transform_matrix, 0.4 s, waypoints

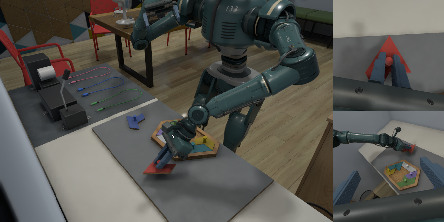R 355 -79 410, 44 80 -41, 81 -55 -20, 110. L 632 222 75, 61 -21 -77, -33 -94 0, 13. Base. Camera 953 653 653, -52 -63 -57, -76 65 -2
right matrix: 0.389 0.807 0.444 0.355 0.240 -0.554 0.797 -0.079 0.890 -0.203 -0.409 0.410; gripper: 0.110
left matrix: 0.722 -0.334 0.606 0.632 -0.257 -0.943 -0.213 0.222 0.643 -0.002 -0.766 0.075; gripper: 0.013
base: 0.000 0.000 0.000

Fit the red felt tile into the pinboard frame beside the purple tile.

right matrix: 0.390 0.807 0.444 0.355 0.240 -0.554 0.797 -0.079 0.889 -0.204 -0.410 0.409
left matrix: 0.764 -0.081 0.640 0.594 -0.064 -0.997 -0.049 0.202 0.642 -0.003 -0.767 0.091; gripper: 0.000
